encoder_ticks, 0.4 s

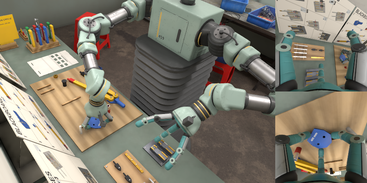R joints 85 1 -108 71 -120 95 -91, 525 9 821, 0 -15 -99, 68 -72 11, 61, tips 0 -39 140, 32 19 140, -33 19 140. L joints 58 82 -57 129 -139 54 -4, 518 341 1038, 78 -25 -57, 32 -63 71, 142, tips 0 82 147, 71 -41 147, -71 -41 147. Torso joints 362. Base. Camera 856 556 1586, -54 -51 -67, -74 66 10
3017,2061,818,2851,683,3126,1015,61,0,-39,140,32,19,140,-33,19,140,2713,2980,1394,3513,466,2665,1999,142,0,82,147,71,-41,147,-71,-41,147,362,0,0,2048

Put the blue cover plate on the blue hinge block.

3018,2058,813,2853,677,3127,1022,39,0,-34,140,28,16,141,-29,17,142,2714,2980,1394,3514,465,2666,1999,142,0,82,147,71,-41,147,-71,-41,147,362,0,0,2048
